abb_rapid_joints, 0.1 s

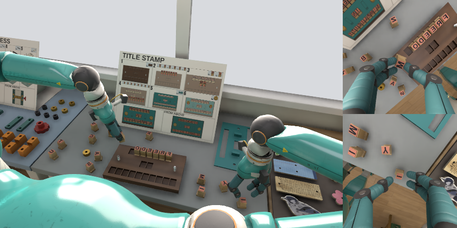R joints 108 109 -74 140 -77 81 -64, 345 -312 866, 0 0 -100, 50 -86 0, 27, tips 0 -23 146, 12 22 147, -12 22 147. L joints 130 76 -86 129 -80 70 -55, 433 117 901, 15 -19 -97, -71 -70 2, 12, tips 0 16 145, 12 -14 147, -12 -12 146. Torso joints 355. Base. Camera -77 -196 1451, 76 19 -63, 25 -97 1
T_ROB_R: MoveAbsJ [108.3,109.2,-74.3,140.1,-76.7,81.3,-64.0], vmax, fine, tool0;
T_ROB_R: g_MoveTo 27.5;
T_ROB_R: Set_thumb [0.0,-22.7,145.6];
T_ROB_R: Set_index [11.5,22.0,146.7];
T_ROB_R: Set_middle [-11.5,21.7,146.5];
T_ROB_L: MoveAbsJ [129.8,76.2,-86.0,129.0,-80.3,70.1,-54.5], vmax, fine, tool0;
T_ROB_L: g_MoveTo 12.0;
T_ROB_L: Set_thumb [0.0,15.8,145.1];
T_ROB_L: Set_index [11.5,-14.4,146.5];
T_ROB_L: Set_middle [-11.5,-12.3,145.9];
Set_torso [354.9];
Set_base [0.0,0.0,0.0];

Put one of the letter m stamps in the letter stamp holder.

T_ROB_R: MoveAbsJ [108.3,109.2,-74.3,140.1,-76.7,81.2,-64.1], vmax, fine, tool0;
T_ROB_R: g_MoveTo 27.7;
T_ROB_R: Set_thumb [0.0,-22.8,145.6];
T_ROB_R: Set_index [11.5,22.1,146.6];
T_ROB_R: Set_middle [-11.5,21.8,146.5];
T_ROB_L: MoveAbsJ [128.0,73.5,-84.7,130.5,-84.3,68.6,-66.2], vmax, fine, tool0;
T_ROB_L: g_MoveTo 9.8;
T_ROB_L: Set_thumb [0.0,14.5,144.7];
T_ROB_L: Set_index [11.5,-12.3,145.5];
T_ROB_L: Set_middle [-11.5,-13.3,146.9];
Set_base [-0.1,0.2,0.0];
